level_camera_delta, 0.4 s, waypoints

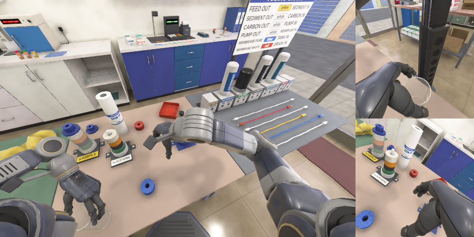R -59 404 244, -16 98 -9, -52 -1 85, 83, tips 15 -2 125, 23 96 125, 6 96 125, -10 40 66, -21 39 60. L -308 495 43, -8 82 -57, -99 1 15, 82, tips 15 1 125, 24 -96 126, 6 -97 125, -10 -40 65, -21 -39 59. Base. Head 0 46. Camera 1494, 0 72 70, 100 0 0

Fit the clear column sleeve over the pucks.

R500500500500500500501t500500500i500500500m500500500r500500500l500500499 L500504500500500500499t500498499i500503500m500503500r500499500l500500500 B500500500
